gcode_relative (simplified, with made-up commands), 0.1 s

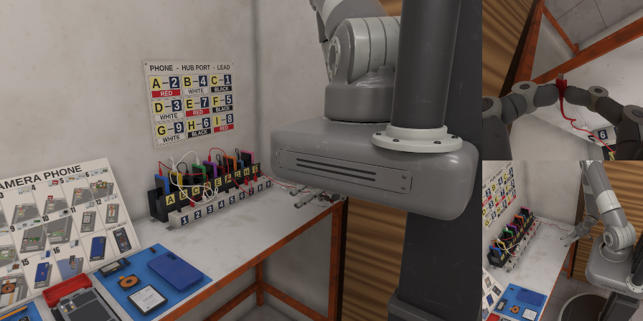R 307 -359 839, 32 -18 -93, 61 79 5, 5, tips 0 -16 157, 30 127 155, 0 12 158, -30 125 156. Base. Camera -153 535 1267, 68 -68 -27, -72 -70 -4

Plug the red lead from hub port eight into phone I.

G91 G1 X-0.9 Y0.2 Z-4.8 A-0.7 B-1.3 C3.9 S3.4
